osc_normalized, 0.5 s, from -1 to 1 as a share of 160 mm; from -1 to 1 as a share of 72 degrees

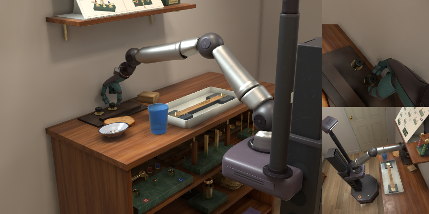R 776 99 48, 0 0 -100, 95 31 0, 42, tips 15 19 124, 23 75 125, 6 76 125, -10 40 67, -21 39 60. Base. Camera -575 1205 642, 65 -68 -34, -73 -68 -3

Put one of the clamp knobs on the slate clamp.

[-0.001, 0.000, -0.050, 0.000, 0.000, 0.000, 0.20, 0.000, 0.015, 0.003, 0.000, -0.015, 0.005, 0.000, -0.018, 0.003, 0.000, 0.000, 0.000, 0.000, 0.000, 0.000, 0.000, 0.000, 0.000]
